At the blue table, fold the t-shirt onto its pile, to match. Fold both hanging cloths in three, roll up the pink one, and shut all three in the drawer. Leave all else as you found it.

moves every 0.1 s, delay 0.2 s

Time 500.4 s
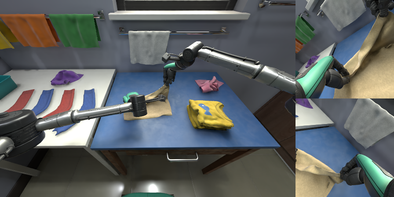C546 R528592368493599489465508593000t516540625i522549625m505547626r487547622l473549609e594542285 L485613345493598520534521408002t515465625i521450625m504445625r487446622l472444609e416566283 E500533

Lt500495498i500502499m500504499l500504500
Lt502481493i499510496m500504497
Lt503467485i498518492m501507495
Lt505457477i497522489m501509494
L500500500t505458478
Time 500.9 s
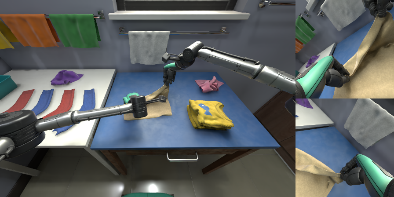C546 R528592368493599488465508593000t516540625i522549625m505547626r487547622l473549609e594542285 L485613344493598520534521408000t515463625i522451625m504451625r487453622l472451609e416567283 E500533

hold
Lm501509495
hold
L500499500
L499497500499502500500
R501500499 L498494500499503499500
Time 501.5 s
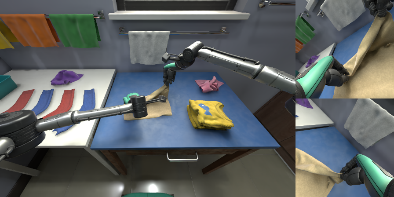C546 R528592368493599488465508593000t516540625i522549625m505547626r487547622l473549609e594542285 L485613344493598520534521408000t515460625i521450625m503451624r487453622l472451609e416567283 E500533

R501500499501500500500 L497493501499503499500
R501500499 L497493501498503499500
R501500499501500500500 L497492501498503500500
R501501498 L497492502498504499500
R501501498501500501500 L496492503498504499500
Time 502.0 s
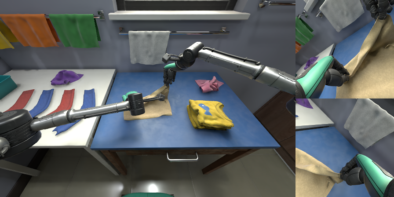C546 R528592368493599489465508594000t516540625i522549625m505547626r487547622l473549609e595542285 L485611344494598518530519406000t515460625i521450625m502451624r487453622l472451609e414565282 E500533

R501501498 L495491504497504499500
R501501498501500501500 L494490506497505498500
R502502497502500500500 L494489507498505497500
R502502497 L493488509498505497500e490490498
R501502497501500500500 L492488510497505497500e490489498
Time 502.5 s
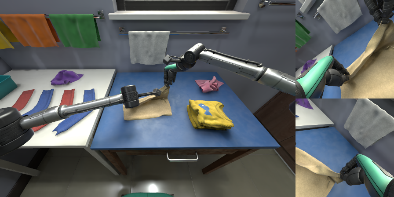C546 R529593367492599491465506594000t516540625i522549625m505547626r487547622l473549609e596542284 L482607346497599514523514404000t515460625i521450625m502451624r487453622l472451609e410562281 E500533

R501503497501500501500 L491488511497506497500
R501503497 L493490508498505497500
L497494504
hold
hold
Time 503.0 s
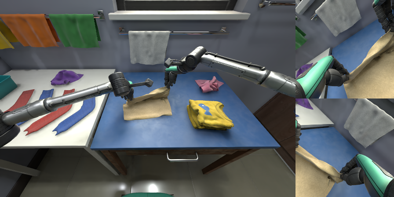C546 R530594366491599493465503594000t516540625i522549625m505547626r487547622l473549609e599543282 L479601350504599510515509401000t515460625i521450625m502451624r487453622l472451609e405558280 E500533

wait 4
L499498500
R500497499501500500500 L497492504499501500500
R500496499 L495485509
R501495498502500501500 L494482510500501500500
R501496498502500501500 L494483507500502500500
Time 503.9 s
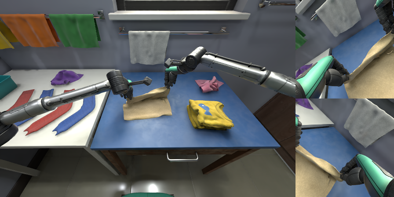C546 R530594366491599493465504594000t516540625i522549625m505547626r487547622l473549609e599543282 L479600351504599510514509401000t515460625i521450625m502451624r487453622l472451609e405558280 E500533

R500497497503500501500 L495486504
R500498496504500501500 L495488503
R501499495504500501500 L496492502500501500500
R501499495504500502500 L498495500
R501500494505500502500 L499498498502500501500
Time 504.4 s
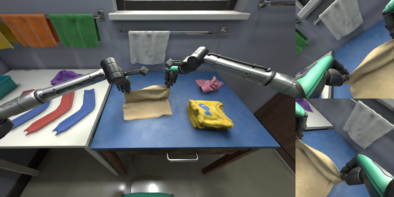C546 R529592365489599498465498594000t516540625i522549625m505547626r487547622l473549609e601543281 L476592355505600509511508401000t515460625i521450625m502451624r487453622l472451609e404555280 E500533

R502501491507500502500 L499500495503500501500
R502502487509500503500 L500503490505500501500
R502504484510500504500 L500504485507500500500
R502505482511500504500 L501506481509500501500e489503490
R502506481511500504500 L501507481510500501500
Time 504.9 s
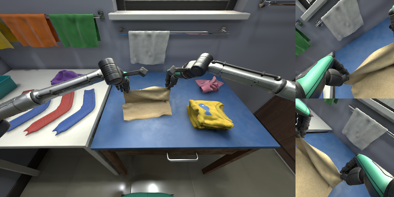C546 R530593361486599508466487593000t516540625i522549625m505547626r487547622l473549609e607545275 L475592353504599513511512401000t515460625i521450625m502451624r487453622l472451609e403555279 E500533

R501504487508500503500 L501505487
L500503495502500500500
L500500500
hold
hold
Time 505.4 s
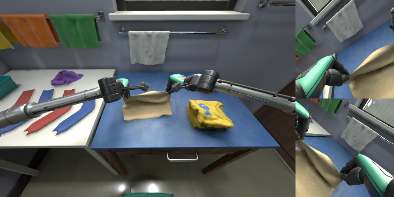C546 R530595355480595523467472590000t516540625i522549625m505547626r487547622l473549609e613548268 L476594347502597525510524404000t515460625i521450625m502451624r487453622l472451609e399557275 E500533

hold
hold
hold
R502504493502501501500 L499504493503500500500
R503508486505502502500 L499509485506500500500
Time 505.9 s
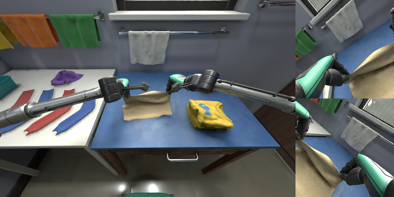C546 R530595355480595522467472590000t516540625i522549625m505547626r487547622l473549609e613548268 L476594347502597524510524403000t515460625i521450625m502451624r487453622l472451609e399557275 E500533

R504511483507502502500 L499512481507500501500
R503510484507501502500 L500510483507500501500
R503511486506501502500 L499511486506500501500
R503511487506502502500 L499512487506500500500
R502511488505502502500e504507489 L499512488506500500500
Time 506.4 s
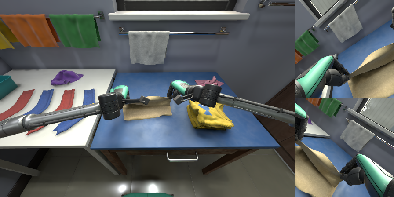C546 R531599349478592531470463588000t516540625i522549625m505547626r487547622l473549609e616552262 L476598341502594534510533406000t515460625i521450625m502451624r487453622l472451609e397560272 E500533

R502511489505502501500e504506490 L499511489506500501500
R502511490505502501500 L499511490505500501500
R502511491505502501500 L499512491505500501500
R503510493505502501500 L500511492505500500500
R502510493504502501500 L500510493504500500500
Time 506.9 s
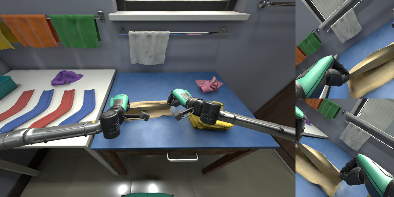C546 R531604344476589539473455585000t516540625i522549625m505547626r487547622l473549609e619556257 L476604336501591542510541410000t515460625i521450625m502451624r487453622l472451609e396564269 E500533

R502506496503502501500 L499507496503500500500
hold
R501500501
hold
hold
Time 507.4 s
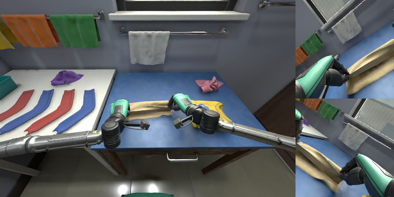C546 R531608341475586545476450583000t516540625i522549625m505547626r487547622l473549609e619560254 L476608333501588547509547412000t515460625i521450625m502451624r487453622l472451609e395566267 E500533

R502500500
R502501499501501499500 L499500499501499501500
R501502498503502499500 L500501498503499501500e501500502
R501503496505503500500 L500503496506500501500
R500503494507504500500 L501503495508500501500
R500503493508506500500 L501504494509500502500
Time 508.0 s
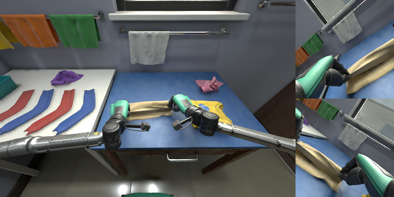C546 R531608340476585548477448582000t516540625i522549625m505547626r487547622l473549609e619561253 L476608333500587550510549414000t515460625i521450625m502451624r487453622l472451609e396567267 E500533

R499503493509506500500 L501504494509499502500
R499504493509506500500 L501504494509499501500
R499505493508506500500 L501504495509500501500
R499504494508505500500 L501504495509500501500
R498503494507504499500 L501503495508500501500
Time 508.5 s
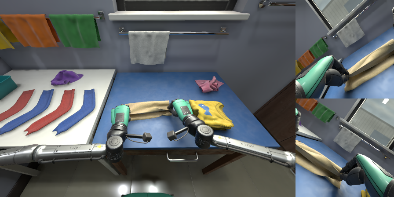C546 R531610337481577561485436576000t516540625i522549625m505547626r487547622l473549609e617566251 L477610330497578562509562422000t514460625i521450625m502452624r487453622l472451609e397570266 E500533

R499502496505503499500 L501502496505500501500
R499501498502502500500
hold
hold
hold
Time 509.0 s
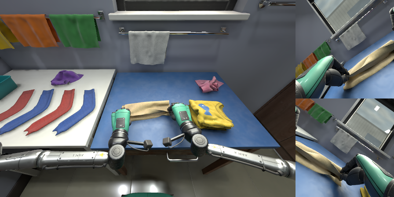C546 R531611336485572568489430571000t516540625i522549625m505547626r487547622l473549609e615571250 L477611329496572569507569428000t514460625i521451625m502452624r487453622l472451609e398573265 E500533

hold
R500499499t504535482i497482491m500492495r500502500l499502500 L500500499t505465482i498519491m502506497r500498500l500498500
R500499499499500500500t501516492i499499499m499504498r500508500l498508501 Lt503484492i499504497m502496499r500490501l499492501
R500500498t500493499i499512500m500514500r500518500l499515501 L500500498499500500500t501507499i500488501m501487501r500485500l499480501
R500500498499500500500t500484500i499517500m501517500r500519500l500516500 Lt501516500i500483501m500482501r500485500l501481500
Rt499481501i499519500m501515500 L499500499498500500500t501519500i500482500m501484501r501491499l501487499
R500500499498500499500t499488500i500510499m500510500r500506500l501508499 L500500499t500512500i500490499m501491500r500492499l501495499
R500500499t500497500i500502499 L500499499499500499500t500503500i500497499
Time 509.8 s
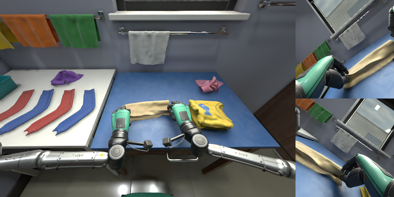C546 R531611335485572567489431572010t516535624i521560626m504559625r487563622l472563610e616571249 L477611329496573568507569428010t515465624i521440626m503439625r487439622l471434610e398573265 E500533

R500499498499500500500 L501499499499500499500r500496500
L500500499
Rl500501500 Lm500501500
hold
hold
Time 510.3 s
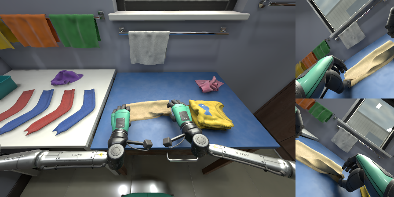C546 R531611334486574566488433573030t515524624i521569625m504569625r487569622l472571609e616571249 L477611328497574567508567426030t515476624i521431625m504430625r488431621l472429609e398573264 E500533

R500499496499500500500 L500499496499500500500
R500499493497500499500 L500498493497500500500
R500498491496500499500e503493501 L499497491496500500500e497496501
R500497493495500499500 L499497492495500500500
R500496494494500499500 L499497494494500500500
R500496496494500499500 L498496496494500499500
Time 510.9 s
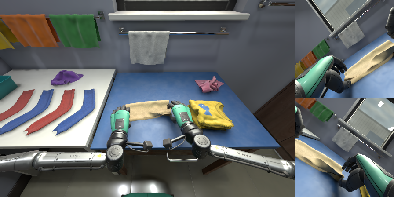C546 R531611332486576563488435575030t515524624i521569625m504569625r487569622l472572609e617569249 L477611326497576564508564424029t515476624i521431625m504431625r488431621l472429609e397572264 E500533

R499495497493500499500 L498495497493500499500
R499494498492500499500 L498494497492500499500
R499492499490501499500 L497493498491500499500
R499491499489502498500 L496491499490501499500
R498489500487502498500 L496489500489501499500
